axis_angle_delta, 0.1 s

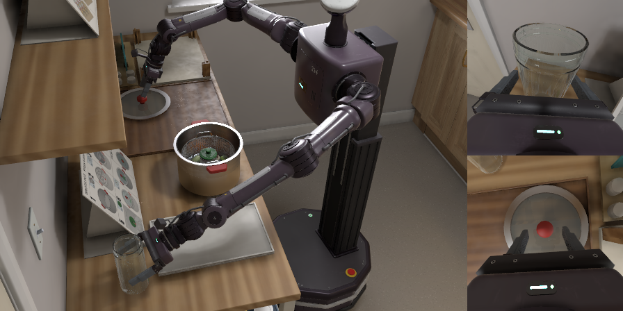R 603 -536 86, 42 -7 -91, -17 -98 0, 70. L 873 346 96, 94 6 -34, 6 -100 0, 110. Base. Camera 944 1296 1263, -29 -71 -64, -93 37 1

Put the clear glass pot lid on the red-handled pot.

right position: 0.0 0.0 0.0
left position: 0.0 0.0 0.0
base: 0.0 0.0 0.0
